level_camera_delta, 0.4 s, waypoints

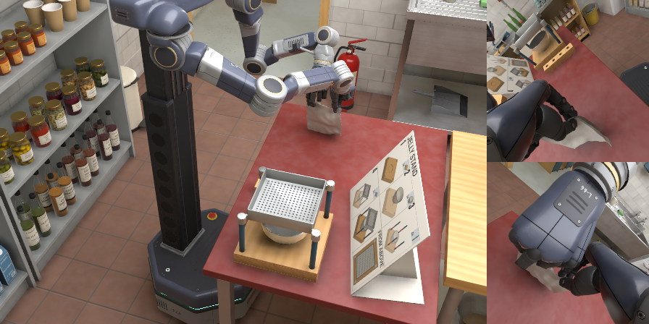R 324 1065 1577, 2 100 3, 31 -3 95, 0, tips 15 38 125, 25 48 125, 6 50 125, -10 43 56, -22 41 51. L 240 1067 1606, 1 100 3, 32 -3 95, 0, tips 15 -31 124, 23 -45 124, 6 -46 125, -10 -43 56, -22 -42 51. Base. Camera 1205, 0 64 77, 100 0 0

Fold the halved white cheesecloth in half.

R476565427508500497500t502515494i497493497m500494496r501500500l501500501 L476564427508500498500t502489497i498502499m499504498r500501500l501501501 B500500500
